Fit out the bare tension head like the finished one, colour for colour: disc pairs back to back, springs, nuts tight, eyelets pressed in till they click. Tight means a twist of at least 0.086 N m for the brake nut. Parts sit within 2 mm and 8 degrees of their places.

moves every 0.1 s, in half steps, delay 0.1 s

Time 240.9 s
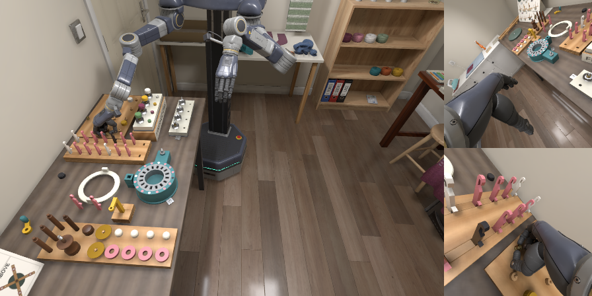C547 R366695448499600500406499467006t517532607i518561608m506543574r490540566l478539560e388627535 L499637453500600500526500596096t515512623i521394624m504394625r487393622l472396602e567628504

Rt500502500i500495500
Rt500500499i500499499
Rt500501498i500498498m500500499r500500499l501500499
Rt501503498i501496497m500500497r500500497l501500497
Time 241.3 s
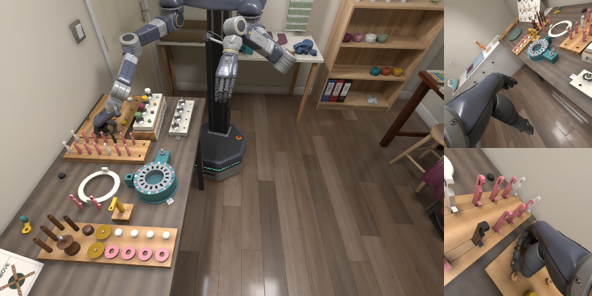C547 R366695448499600500406499467003t517532606i518558608m506543574r490540566l478539559e388627535 L499637453500600500526500596096t515512623i521394624m504394625r487393622l472396602e567628504

hold
R501494503t500503499m500500497r500500497l500500497
R501486503i501495498m500500497r500500497
R500472504t499501500i500497499m500500497r500500497l500500498
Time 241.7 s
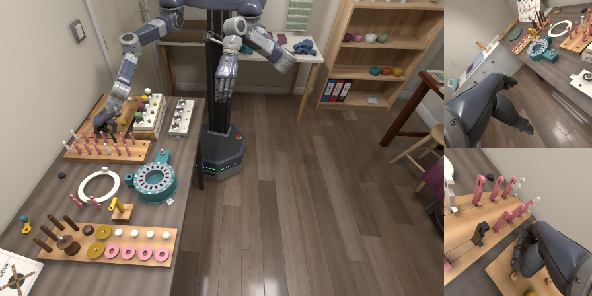C547 R366695448499600500406499467002t518534606i519557608m507544571r490540562l479539556e388627535 L499637453500600500526500596096t515512623i521394624m504394625r487393622l472396602e567628504

R500456504m500500497r500501498l500501498
R500434504l500501499e492464502
R501412503499498497500e488450505
R504400505501490498500
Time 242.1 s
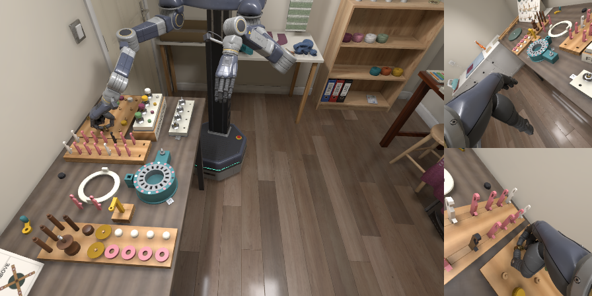C547 R366683449500600500406499467002t518534606i518557608m507544567r490541560l478540554e385622536 L499637453500600500526500596096t515512623i521394624m504394625r487393622l472396602e567628504

R511398506500480500500
R530408512500476500500
R555428524500474500500
R578454532500472500500e479470522
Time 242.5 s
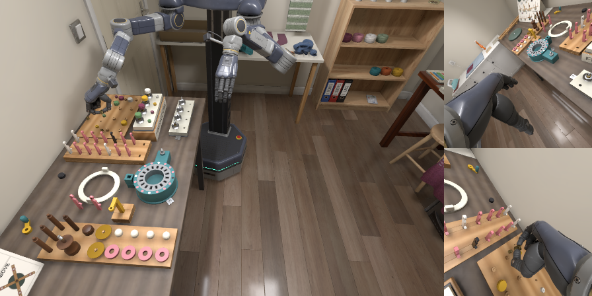C547 R371662450500600500411500454002t518534606i518557608m507544567r490541560l478540554e380611541 L499637453500600500526500596096t515512623i521394624m504394625r487393622l472396602e567628504

R591480534501474498500e485478519
R597496535501474498500i501496498
R599502536500474500500
R599502536500474500500t500502499i501495498r500501499
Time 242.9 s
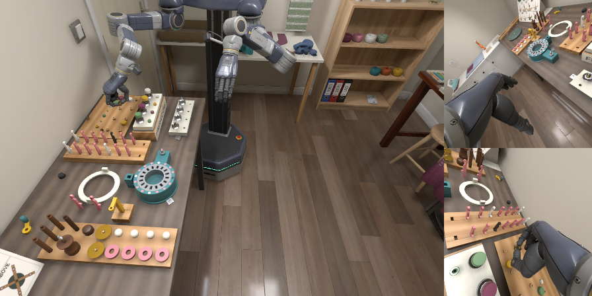C547 R391658457500600499423500436002t518534606i518557608m507544567r490541560l478540554e375606546 L499637453500600500526500596096t515512623i521394624m504394625r487393622l472396602e567628504

R599502536501474498500i501496498m500501499l500500499e506498494
R599502536501474498500t499501499i500497498e510494490
R599502536500472500500m500500501r500500501l501500500e511500488
R599502536500472500500l501500501e516500484
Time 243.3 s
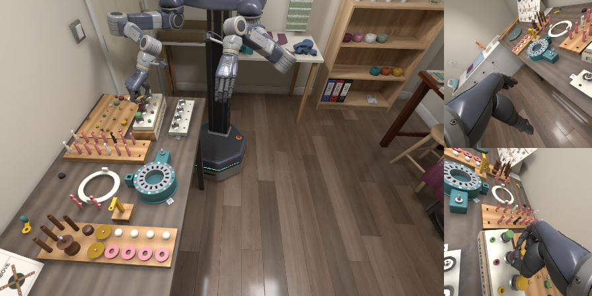C547 R410659464500600499435500424002t518534606i519557608m507544567r490542559l478540553e376606545 L499637453500600500526500596096t515512623i521394624m504394625r487393622l472396602e567628503

R599504536501474498500e521500479
R595512534501474498500
R591528534500474500500
R573550529500474500500
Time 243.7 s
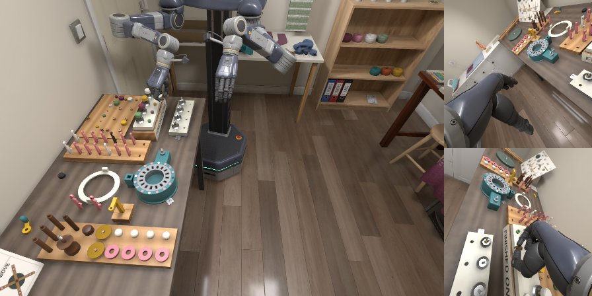C547 R434661472500600499455500411002t517534606i518557608m507544568r490542560l479540554e380606541 L499637453500600500526500596096t515512623i521394624m504394625r487393622l472396602e567628503

R547572519501474498500e508534490
R524578511501478498500
R509564505500484500500
R501540503500490500500
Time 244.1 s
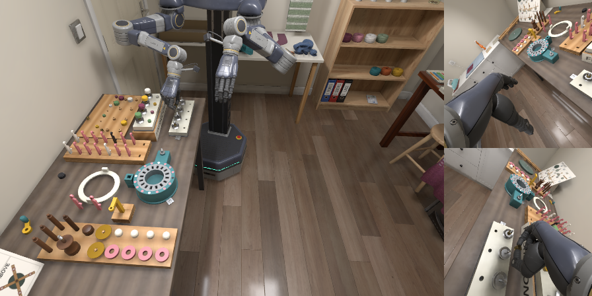C547 R444677476500600500471500404002t517534606i518557608m507544568r490542560l479540554e382613539 L499637453500600500526500596096t515512623i521394624m504394625r487393622l472396602e567628503

R497518501
hold
hold
hold
hold
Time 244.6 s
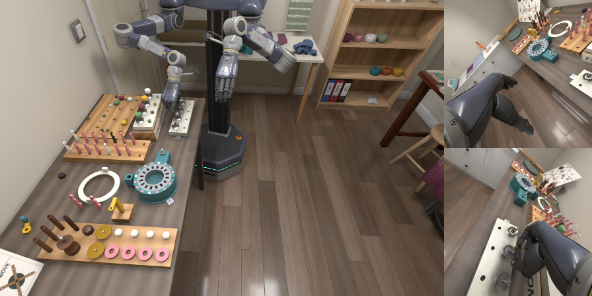C547 R443681476500600500474500403002t517534606i518557608m507544568r490542560l479540554e381617539 L499637453500600500526500596096t515512623i521394624m504394625r487393622l472396602e567628503

R499500502
R499502502
R499506502
hold
R501502503
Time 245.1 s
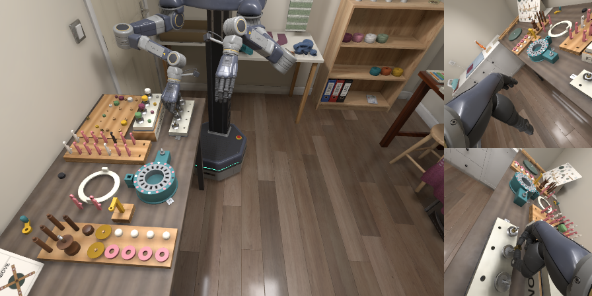C547 R443682476500600500474500403002t517534606i518557608m507544568r490542560l479540554e381617539 L499637453500600500526500596096t515512623i521394624m504394625r487393622l472396602e567628503

hold
hold
hold
R499516502
R499534502e504512497
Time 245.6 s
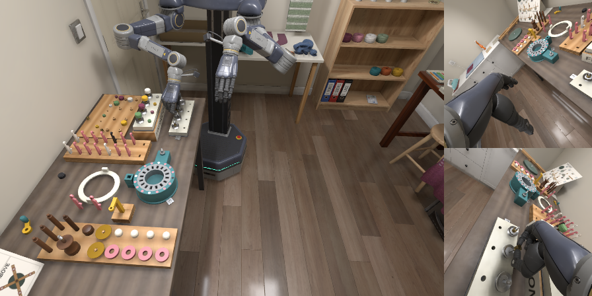C547 R443682476500600500474500403002t517534606i518557608m507544568r490542560l479540554e382618539 L499637453500600500526500596096t515512623i521394624m504394625r487393622l472396602e567628503

R499534502
R499524502
R499512502
hold
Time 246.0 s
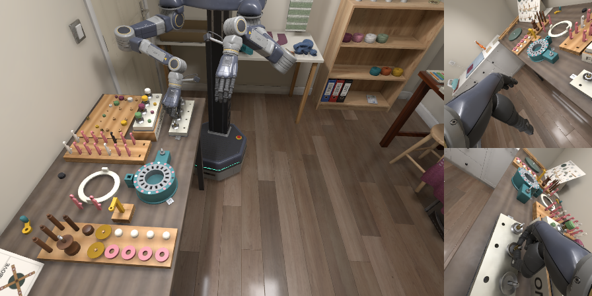C547 R444688476500600500474500403002t517534606i518557608m507544568r490542560l479540554e382620539 L499637453500600500526500596096t515512623i521394624m504394625r487393622l472396602e567628503

hold
hold
Rt500500499i500499500
Rt500499500i500501500
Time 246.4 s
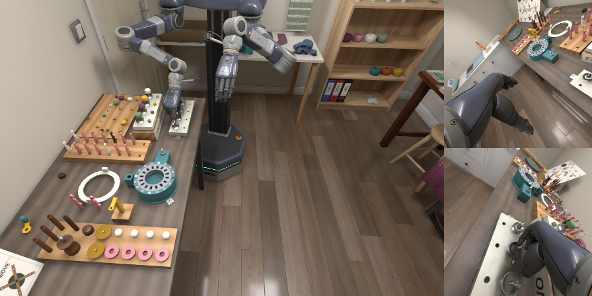C547 R443689476500600500474500403002t517534606i518557608m507544568r490542560l479540554e382621539 L499637453500600500526500596096t515512623i521394624m504394625r487393622l472396602e567628503

R499498502t500498500i500502500
Rt500496501i500504500
Rt500495500i500505500
Rt500493500i499509499m500500503r500500502l500500502
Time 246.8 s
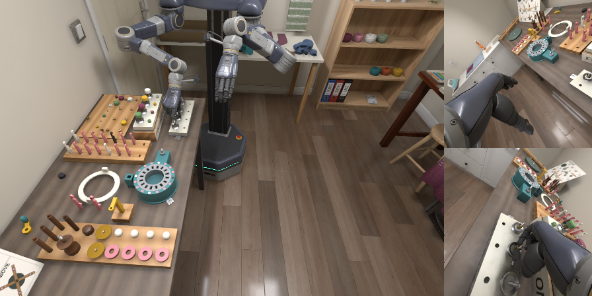C547 R443689476500600500474500403006t517531606i518559608m507544568r490542560l479540554e382621539 L499637453500600500526500596096t515512623i521394624m504394625r487393622l472396602e567628503

Rt500497500m500500504
Rt500499500i499504500m500500505r499500503
Rl500500502
Rr500500502
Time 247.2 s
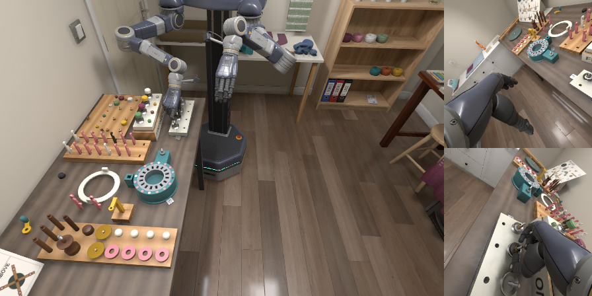C547 R443689476500600500474500403015t517526607i517568607m507544572r490542562l479540556e382621539 L499637453500600500526500596096t515512623i521394624m504394625r487393622l472396602e567628503

Rr500500502l500500502
R499496502
R501486503m500500501r500499501l500499501
R501472503r500499501
R499450502
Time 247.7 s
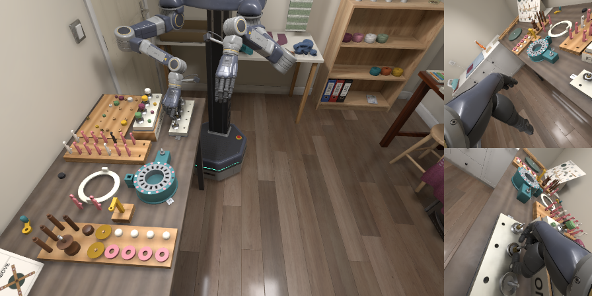C547 R443688476500600500474500403015t517526606i517568608m507544574r490541565l478540559e382620539 L499637453500600500526500596096t515512623i521394624m504394625r487393622l472396602e567628503

R499428502l501500501e495462502
R496412503500498500500e492450507
R490404501500494500500e489452512
R469412494500492500500e477456526
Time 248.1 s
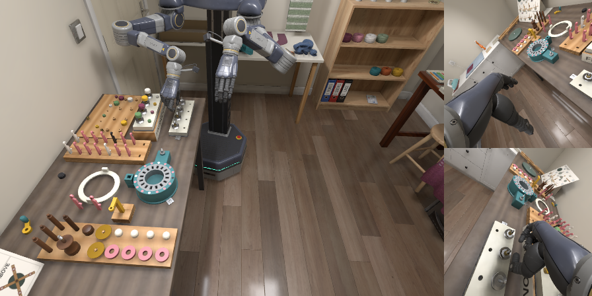C547 R443673476500600500474500403015t517526606i517568608m507544574r490541566l479539560e381612540 L499637453500600500526500596096t515512623i521394624m504394625r487393622l472396602e567628504

R441430488500490500500
R417462482500490500500
R405492477500490500500
R401508477498490499500e462516548
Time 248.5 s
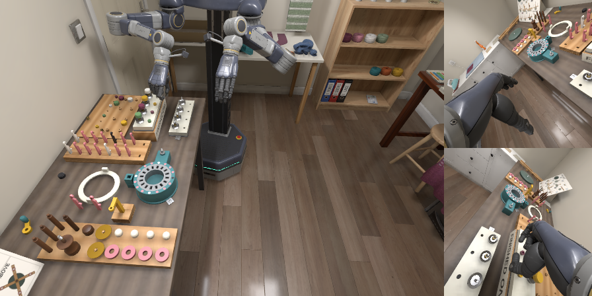C547 R432658473500600500481500402015t517526606i517568608m507544574r490541566l479539560e373606548 L499637453500600500526500596096t515512623i521394624m504394625r487393622l472396602e567628503

R401510477498490499500e469516544
R401512477500490500500e475520537
R402512476500490500500e481522531
R402512476499490502500e486526522
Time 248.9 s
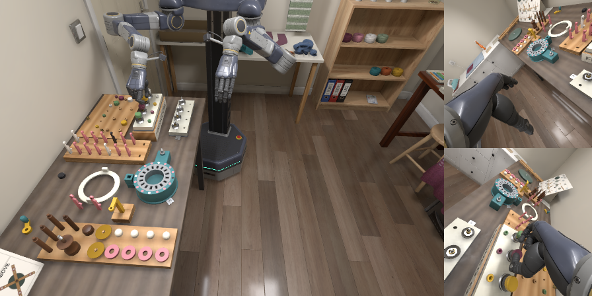C547 R412660468500600500488500401015t517526606i517568608m507544574r490541566l479539560e366610558 L499637453500600500526500596096t515512623i521394624m504394625r487393622l472396602e567628503

R401514477499490502500e488530518
R401512477500490500500e495526509
R402514478500490500500e500524500
R403512477499490502500
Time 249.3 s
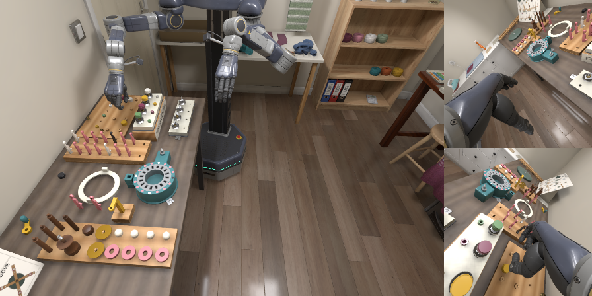C547 R387664461501600500496500400015t517526606i517568608m507544574r490541566l479539560e363615562 L499637453500600500526500596096t515512623i521394624m504394625r487393622l472396602e567628504

R403516477499488502500
R411530479499488502500
R421546482499490502500
R443568487499490502500
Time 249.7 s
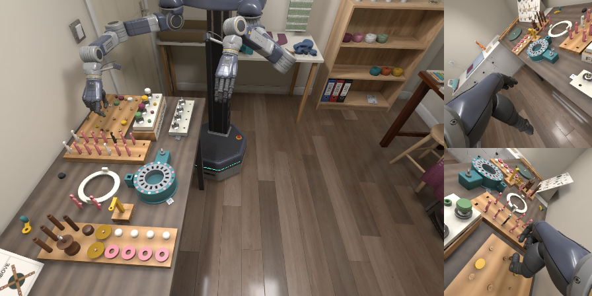C547 R366668456500600500505500400015t517526606i517568608m507544574r490541566l479539560e365621559 L499637453500600500526500596096t515512623i521394624m504394625r487393622l472396602e567628503

R467582493499490502500e524540477
R487572499499494502500e518532485
R496550503499496502500e513524489
R501526503
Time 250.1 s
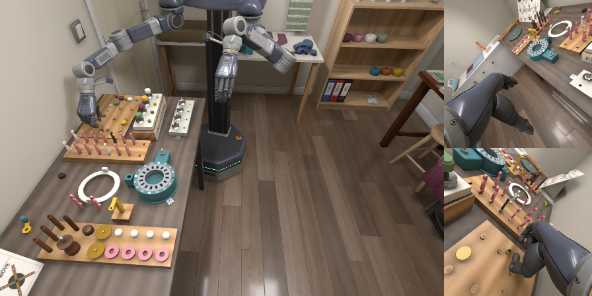C547 R357684453500600500511500401015t517526606i517568608m507544574r490541566l479539560e370630555 L499637453500600500526500596096t515512623i521394624m504394625r487393622l472396602e567628503

R504508502
R504500502
hold
R501498503
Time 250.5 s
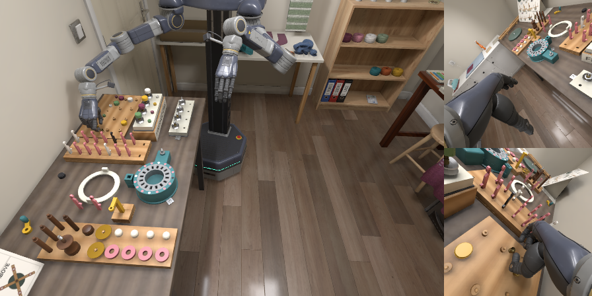C547 R357688453500600500512500401015t517526606i517568608m507544574r490541566l479539560e370632554 L499637453500600500526500596096t515512623i521394624m504394625r487393622l472396602e567628503

hold
R501500503
R502516501t500503499i500497499m500500499r500500499l500500499
R502530501t500501500i500499500m499500500r500499500l500499500
R504530502t500503499i500497499m500500499r500500499l500500499
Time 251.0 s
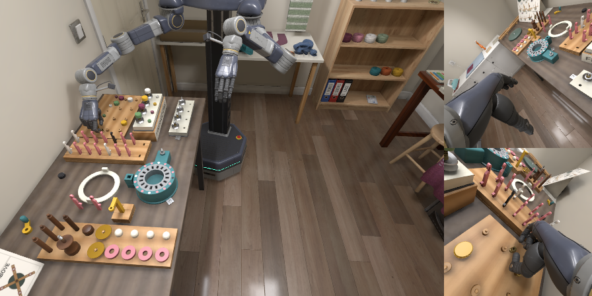C547 R357691453500600500512500401013t517527606i517567607m507544574r490540565l479539559e371632554 L499637453500600500526500596096t515512623i521394624m504394625r487393622l472396602e567628503

R501522503t500500501i500500501m500500501r500500501l500500501
R501512503
Ri500501500
hold
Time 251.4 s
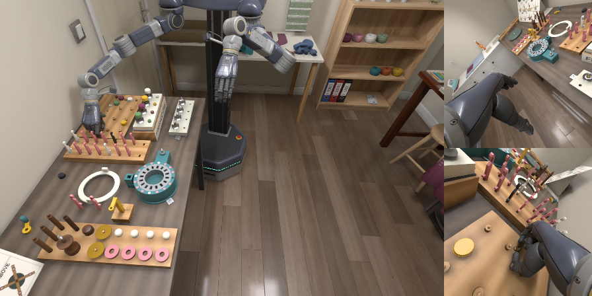C547 R357695453500600500512500401012t517528607i517566608m506544575r490540566l478539560e372635553 L499637453500600500526500596096t515512623i521394624m504394625r487393622l472396602e567628503

Rl500500499
hold
Rt500500499
R504496502m500500499l501500500
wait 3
Rt500505500i500495500
hold
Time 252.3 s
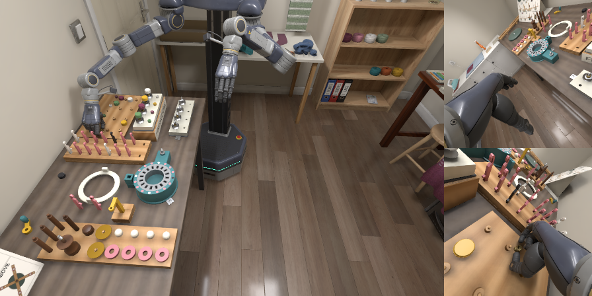C547 R358695453500600500512500401013t517528606i517567607m506544574r490540566l479539560e372635553 L499637453500600500526500596096t515512623i521394624m504394625r487393622l472396602e567628503

Ri500495500
Ri500495500
Ri500495500
Rt500502500i500495500
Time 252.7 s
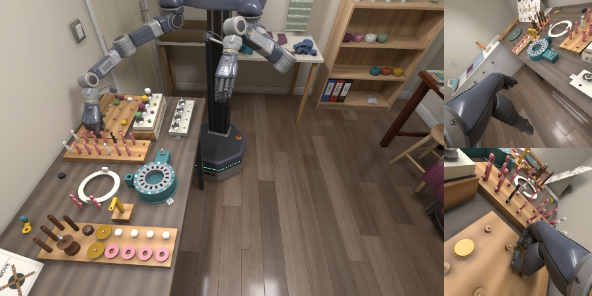C547 R358695453500600500512500401005t517533606i518561608m506544574r490540566l479539560e372635553 L499637453500600500526500596096t515512623i521394624m504394625r487393622l472396602e567628503

Rt500503500i500495500
Rt500500499i500499499r500500499
Rt501502498i501497497m500500497r500500497l500500498
hold
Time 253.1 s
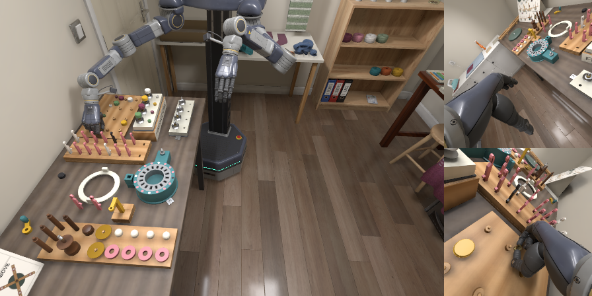C547 R358695453500600500512500401003t517533607i518558609m506544574r490540566l479539560e372635553 L499637453500600500526500596096t515512623i521394624m504394625r487393622l472396602e567628503

R503494504t501504499i501496499m500500497r500500497l501500497
R503486504m500500497r500500497
R501472503m500500497r500500497l501500498
R501456503i500496498m500500497r500500497l500500498
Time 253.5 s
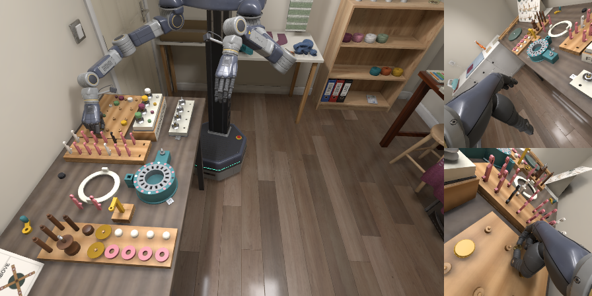C547 R358694453500600500512500401002t518534606i519557608m506544570r490540563l479539556e372635554 L499637453500600500526500596096t515512623i521394624m504394625r487393622l472396602e567628503

R503434504
R507412504m500500497r500501498l500501498e486452504
R522406510
R541414520500502500500
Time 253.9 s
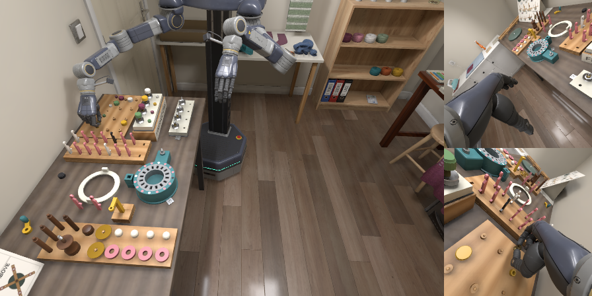C547 R358680453500600500512500401002t518534606i518557608m506544566r490540560l479540554e369628555 L499637453500600500526500596096t515512623i521394624m504394625r487393622l472396602e567628503

R563434530m500501499r500501498l500501499
R582456538e479478534
R591472541501502498500e483478532
R595480543e486478529
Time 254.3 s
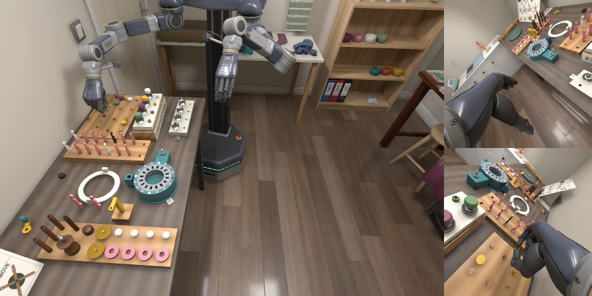C547 R371666459499600500511500401002t518534606i518557608m506545564r490541558l478541553e363621563 L499637453500600500526500596096t515512623i521394624m504394625r487393622l472396602e567628504

R595484543e491480516
R596484541e494480511
R595486543501502498500
R595482543
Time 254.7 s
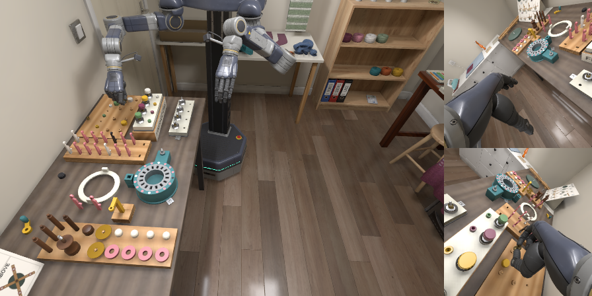C547 R391662468500600500510500401002t518534606i518557608m506545564r490541557l478541552e361616568 L499637453500600500526500596096t515512623i521394624m504394625r487393622l472396602e567628503

R595484543
R595484543500502500500e507478483
R596484541e512474475
R595484543e518474467
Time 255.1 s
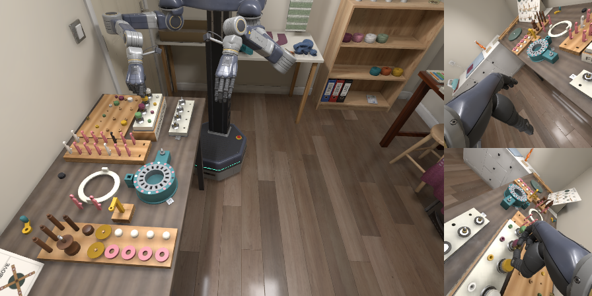C547 R412659477500600499509499400002t518534606i518557608m506545564r490541557l478541552e361611567 L499637453500600500526500596096t515512623i521394624m504394625r487393622l472396602e567628503

R595488543501502498500e521480461
R593490542e527480455
R586512538
R573544533500502500500
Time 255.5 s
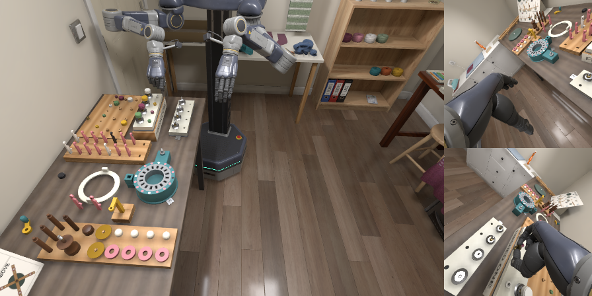C547 R433656486500600499507499400002t518534606i518557608m506545564r490541557l478541552e366606559 L499637453500600500526500596096t515512623i521394624m504394625r487393622l472396602e567628503

R551570523
R525586513t499502499r499501500e515544476
R506584506e507542488
R501564503
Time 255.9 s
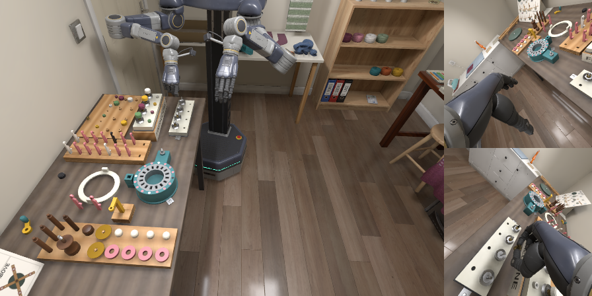C547 R444670491500600500506500400002t518534606i518557608m506545564r490542557l478541552e371612551 L499637453500600500526500596096t515512623i521394624m504394625r487393622l472396602e567628503

R499540502500502500500
R499518502
R499504502
hold
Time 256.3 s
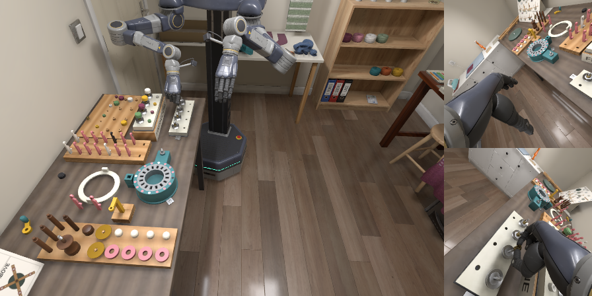C547 R444680491500600500506500400002t517534606i518557608m506545564r490542558l478541552e371618550 L499637453500600500526500596096t515512623i521394624m504394625r487393622l472396602e567628503

hold
hold
hold
hold
R499500502
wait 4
R501500503
R501504503
R501512503
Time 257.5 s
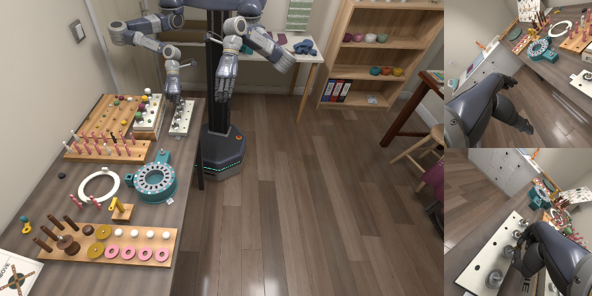C547 R444681491500600500506500400002t517534606i518557608m506545564r490542558l478541552e371618550 L499637453500600500526500596096t515512623i521394624m504394625r487393622l472396602e567628503

R499524502
R499534502
R499532502e503518499
R501522503e504510497
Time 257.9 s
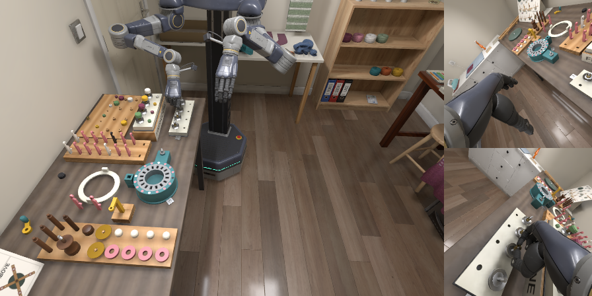C547 R444687491500600500506500400002t517534606i518557608m506545564r490542558l478541552e371622550 L499637453500600500526500596096t515512623i521394624m504394625r487393622l472396602e567628503

R501510503e500506500
Re500502500
hold
hold
Ri501497498
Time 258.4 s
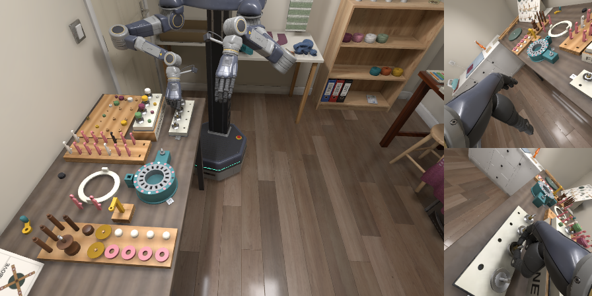C547 R444689491500600500506500400002t517534606i518557608m506545564r490542558l478541552e372623550 L499637453500600500526500596096t515512623i521394624m504394625r487393622l472396602e567628503

Rt500501500i500499499
Rt500499500i500501500
Rt500497500i500502500
Rt500496500i500503500
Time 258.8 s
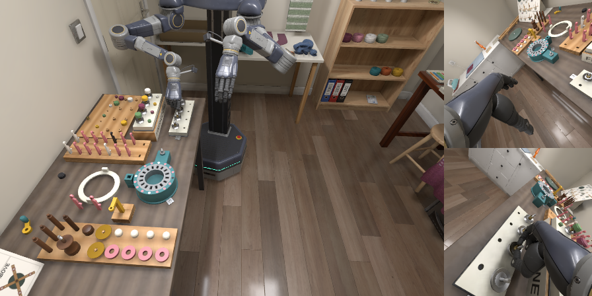C547 R444689492500600500506500400003t517534606i518558608m506545564r490542558l478541552e372623550 L499637453500600500526500596096t515512623i521394624m504394625r487393622l472396602e567628503

Rt500496501i499504500
Rt500494501i499509499m500499504r500498503l500498502
Rt500496500m500500506r501497504l500498503
Rm500500506r500499506l500499502
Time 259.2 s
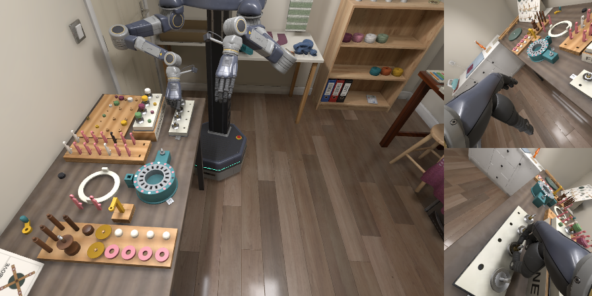C547 R444689492500600500506500400011t517528607i518564608m506544565r490542558l478541553e372623550 L499637453500600500526500596096t515512623i521394624m504394625r487393622l472396602e567628503

Ri500501500m500500505r500500505l501500502
Rm500499504
R499498502r500500502l500500502
R499496502l500500502
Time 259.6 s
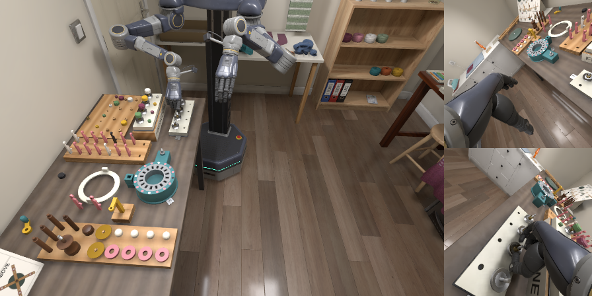C547 R444689492500600500506500400015t517526607i517568607m506544573r490540565l479539556e372623550 L499637453500600500526500596096t515512623i521394624m504394625r487393622l472396602e567628503

R499484502r500500501
R501470503l500500502
R501444503
R499420502e495450502
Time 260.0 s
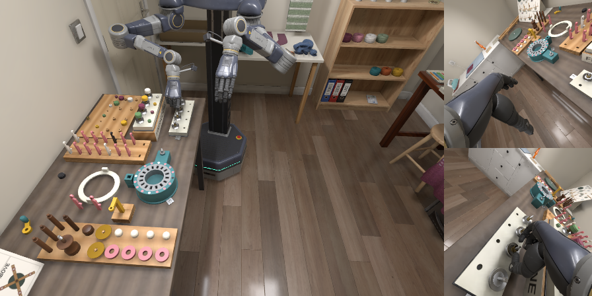C547 R444686492500600500506500400015t517526607i517568607m506543574r490540566l478539558e371621550 L499637453500600500526500596096t515512623i521394624m504394625r487393622l472396602e567628503

R493402501l501500501e492436510 Le500500500
R480400498e487440520
R447424496e473464545
R415454492e461480567
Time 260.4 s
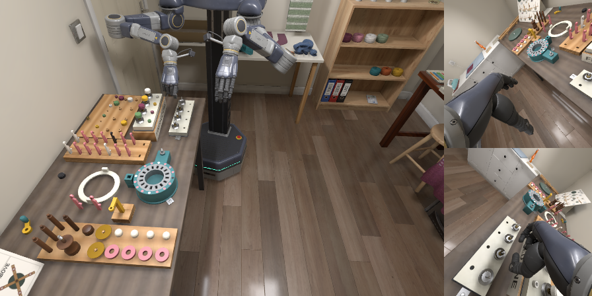C547 R442666491500600500506500400015t517526607i517568607m506543574r490540566l479539560e369609553 L499637453500600500526500596096t515512623i521394624m504394625r487393622l472396602e567628504

R397478489502502505500e467486564
R391492486499506513500e476492553
R393500487500508516500e483492543
R395502488502508517500e486492538
